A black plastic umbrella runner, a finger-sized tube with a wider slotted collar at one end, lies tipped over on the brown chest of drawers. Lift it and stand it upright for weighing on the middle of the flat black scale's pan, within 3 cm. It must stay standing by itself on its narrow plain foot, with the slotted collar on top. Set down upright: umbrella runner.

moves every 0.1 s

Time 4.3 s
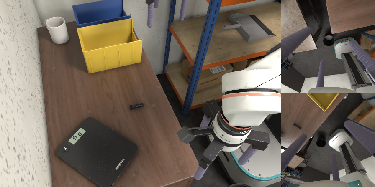C552 R523624433500600500469500595116e607519468 L550638311500600500469500595116e634530340

R501499500500500500492 L501499500
R499501496500503500500
R495504488500508500485
R491507481500512500500
R488510475500516500493
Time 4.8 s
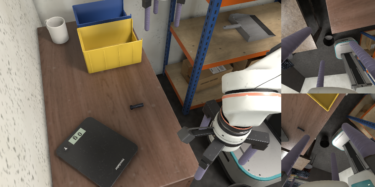C552 R520627427500600500482500598096e604521463 L549638311500600500469500595116e634530340

R486512472500518500500
R486513472500519501492
R487514473500519501500
R488515474499518501493
R488516475499518501500
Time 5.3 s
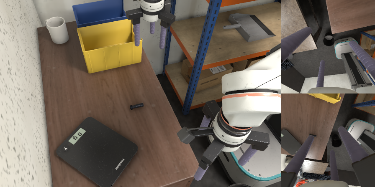C552 R512635411500600500518500598079e597531448 L549638311500600500469500595116e634530340

R487517475500519500492
R487518475500519500500 L501499501
R488519475499518501493
R489520476499518501500e484530486
R489520477500518501500e481532491
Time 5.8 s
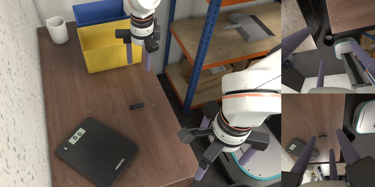C552 R505646397501600500552499586063e590546437 L550638311500600500469500595116e634530340

R488521478500518501500
R489522479499519501500
R490524480499519501500
R490525481500518501500
R491526482500518500500
